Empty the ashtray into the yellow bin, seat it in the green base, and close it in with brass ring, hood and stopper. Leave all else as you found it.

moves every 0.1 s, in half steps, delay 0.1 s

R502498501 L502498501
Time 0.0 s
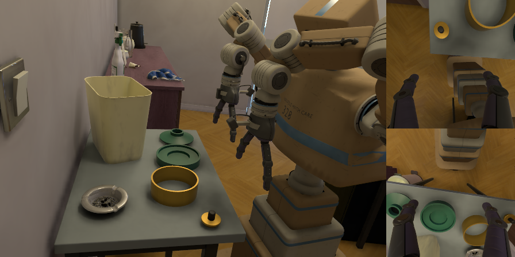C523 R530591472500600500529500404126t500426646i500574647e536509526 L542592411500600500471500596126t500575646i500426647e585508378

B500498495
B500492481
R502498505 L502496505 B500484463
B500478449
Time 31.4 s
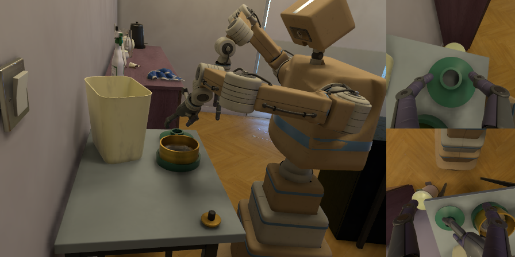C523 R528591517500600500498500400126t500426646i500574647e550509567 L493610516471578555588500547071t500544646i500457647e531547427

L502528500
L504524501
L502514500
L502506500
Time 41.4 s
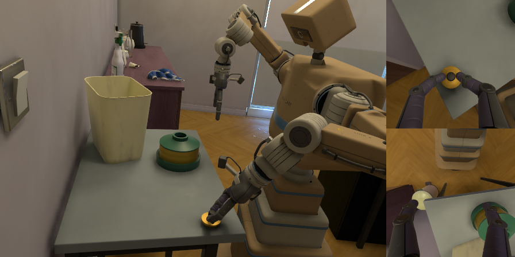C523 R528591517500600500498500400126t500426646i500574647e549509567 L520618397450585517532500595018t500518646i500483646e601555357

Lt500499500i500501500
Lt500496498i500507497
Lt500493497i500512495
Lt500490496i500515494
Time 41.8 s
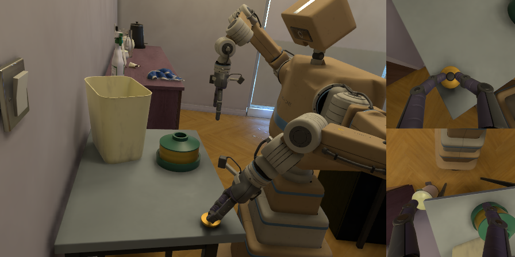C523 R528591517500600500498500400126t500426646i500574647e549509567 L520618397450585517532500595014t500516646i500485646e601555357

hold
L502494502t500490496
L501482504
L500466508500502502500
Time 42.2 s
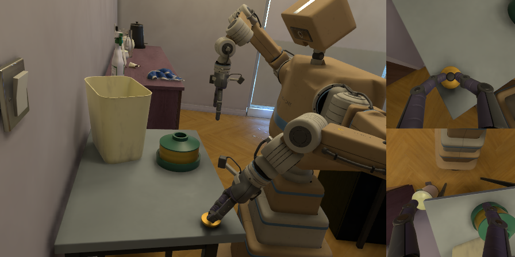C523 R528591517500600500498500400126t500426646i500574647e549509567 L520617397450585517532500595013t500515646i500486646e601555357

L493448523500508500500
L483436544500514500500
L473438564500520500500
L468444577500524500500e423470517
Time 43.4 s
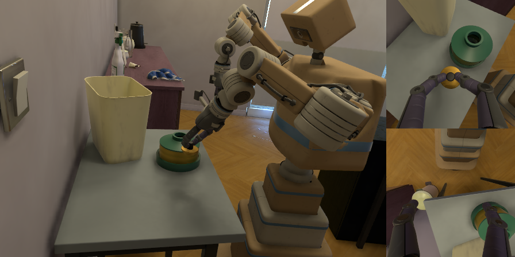C523 R528591517500600500498500400126t500426646i500574647e549509567 L503591443462584538572500570013t500515646i500485646e562541372

L477482597500522500500
L479486598500522500500
L483492586500518502500
L487500575500514502500
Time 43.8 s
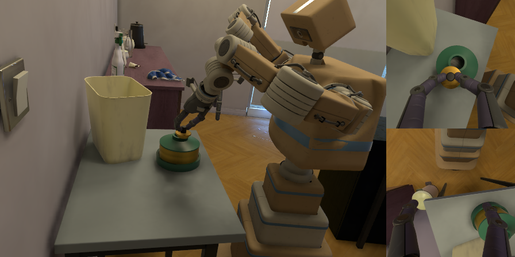C523 R528591517500600500498500400126t500426646i500574647e549509567 L498589462469585543581500559013t500515646i500485646e548535387

L495508548500508502500
L499514524500504500500
L502508509502502500500
L502500502
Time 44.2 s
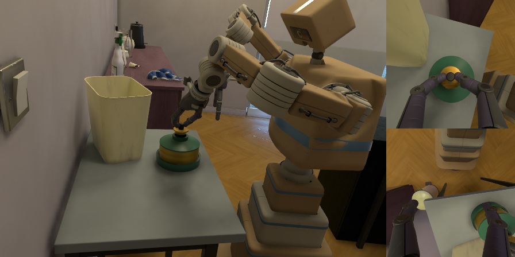C523 R528591517500600500498500400126t500426646i500574647e549509567 L496591473472585545585500552013t500515646i500485646e542535396

hold
hold
L502498502
L502502500
L504506501
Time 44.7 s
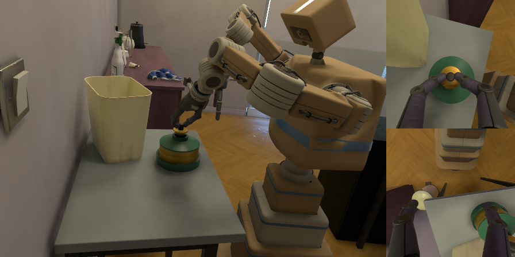C523 R528591517500600500498500400126t500426646i500574647e549509567 L496591473472585545585500552013t500515646i500485646e542536395

L504508501
L504508503
L502508502
L502508502
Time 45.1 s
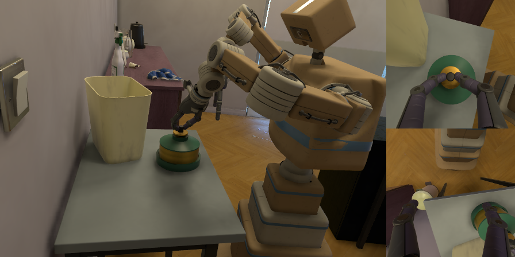C523 R528591517500600500498500400126t500426646i500574647e549509567 L496594473472585545585500552013t500515646i500485646e542537395

L502508500
L502506500
L504506501
L504506501
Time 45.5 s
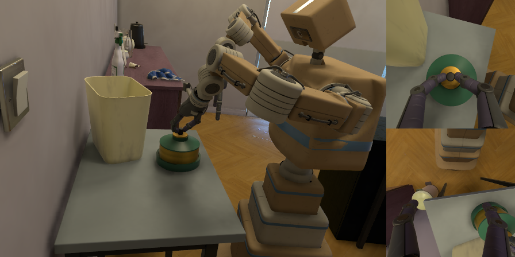C523 R528591517500600500498500400126t500426646i500574647e549509567 L496596473472584546585500552013t500515646i500485646e542539395

L502496502
hold
hold
L504498501
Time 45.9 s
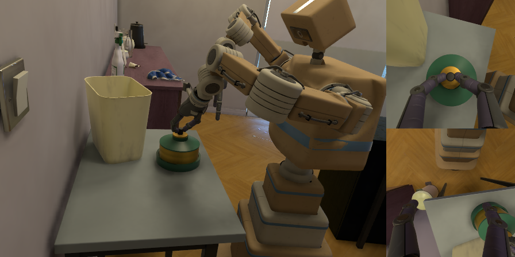C523 R528591517500600500498500400126t500426646i500574647e549509567 L496596473472585545585500552013t500515646i500485646e542539395

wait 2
Lt500493497i500510496
L502496500t500498499i500503499
L502494500t500501500i500499500
L502492502t500503500i500497500
L504482503t500505500i500495500
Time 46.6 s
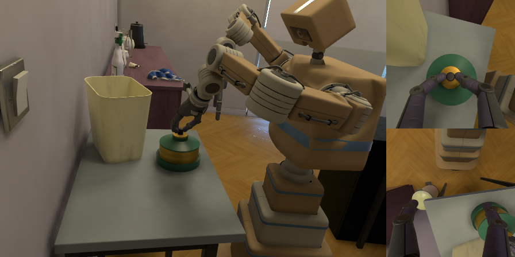C523 R528591517500600500498500400126t500426646i500574647e549509567 L496595473472585545585500552016t500516646i500484646e542538395

L506466499t500519500i500481500
L514444482502500502500t500518500
L525428466505500503500i500486500
L534432454509500506500
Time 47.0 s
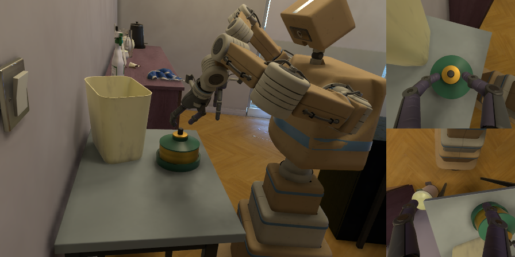C523 R528591517500600500498500400126t500426646i500574647e549509567 L498586470471584546585501553048t500533646i500468647e544535393

L535446448509500506500t500501500
L529464457505500503500
L519478475504502503500
L510488490
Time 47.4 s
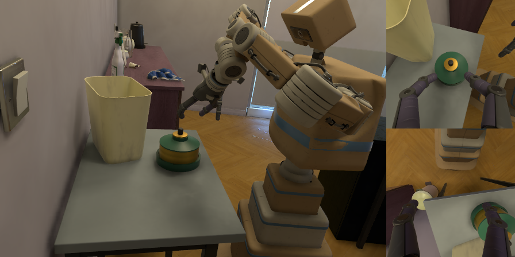C523 R528591517500600500498500400126t500426646i500574647e549509567 L504577460468580551585501553054t500536646i500465647e553534382

hold
hold
hold
hold
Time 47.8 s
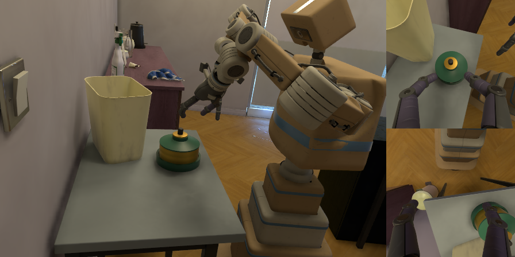C523 R528591517500600500498500400126t500426646i500574647e549509567 L505576459468579552585501552054t500536646i500465647e555534380

hold
hold
hold
hold
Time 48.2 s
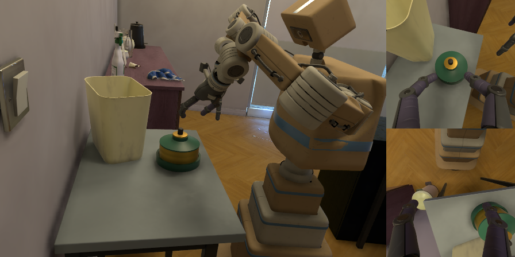C523 R528591517500600500498500400126t500426646i500574647e549509567 L505576459468579552585501552054t500536646i500465647e555534380

hold
hold
hold
hold
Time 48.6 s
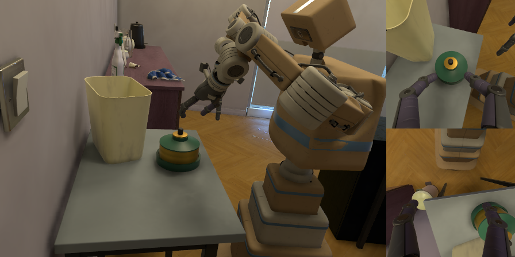C523 R528591517500600500498500400126t500426646i500574647e549509567 L505576459468579552585501552054t500536646i500465647e555534380

done
